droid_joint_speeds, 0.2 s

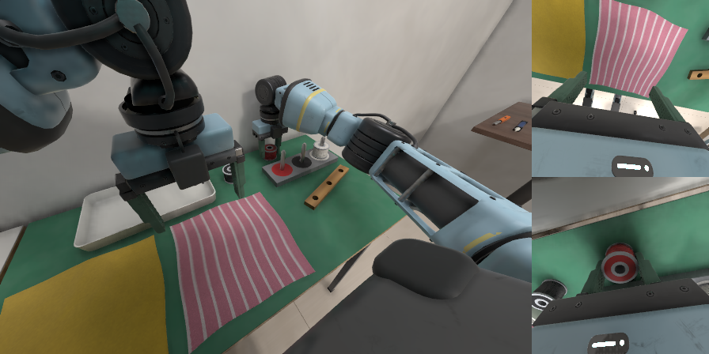R joints 119 31 -66 52 73 -100 19, 689 -336 783, 0 1 -100, -2 -100 -1, 52. L joints 149 6 -84 93 -68 96 -90, 429 -50 938, 0 0 -100, 0 -100 0, 110. Torso joints 240. Base. Camera 235 -43 1146, 64 -39 -67, -52 -85 0

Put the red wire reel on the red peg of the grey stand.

[0.07, 0.08, 0.05, 0.19, 0.03, -0.16, 0.10, 0.62, 0.00, 0.00, 0.00, 0.01, 0.00, 0.00, 0.01, 0.00, 0.000, 0.000, 0.000, 0.00]
